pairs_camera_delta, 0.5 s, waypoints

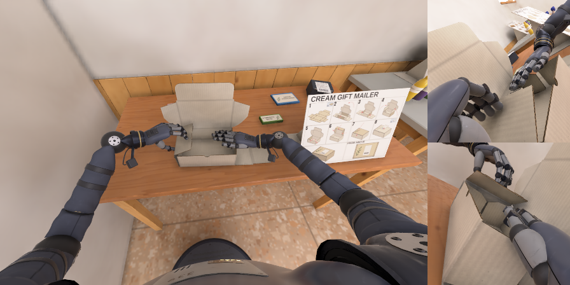R 69 42 710, -58 51 63, -79 -56 -26, 27, tips 48 106 74, 26 143 97, 4 154 102, -18 144 97, -39 122 87. L -144 1 629, 48 31 82, -72 67 17, 57, tips 15 -11 125, 21 -83 125, 4 -83 125, -12 -83 122, -28 -85 109. Base. Head -7 51. Camera 1369, 0 -63 -77

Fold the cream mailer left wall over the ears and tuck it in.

R: position x=+0 y=+15 z=+17 rotation rx=-3.6 ry=-0.6 rz=-0.1 grip=+1 thumb thumb_x=+2 thumb_y=-1 thumb_z=+1 index index_x=+0 index_y=+0 index_z=+0 middle middle_x=+0 middle_y=+0 middle_z=+0 ring ring_x=+0 ring_y=+1 ring_z=+0 little little_x=-5 little_y=-3 little_z=+1 | L: position x=+12 y=+12 z=+18 rotation rx=-2.3 ry=+8.0 rz=+19.5 grip=-7 thumb thumb_x=+1 thumb_y=-8 thumb_z=+0 index index_x=+0 index_y=+4 index_z=+0 middle middle_x=+0 middle_y=+2 middle_z=+0 ring ring_x=+0 ring_y=+5 ring_z=+0 little little_x=+0 little_y=+5 little_z=+0 | base forward=+0 left=+0 turn_left=+0.0
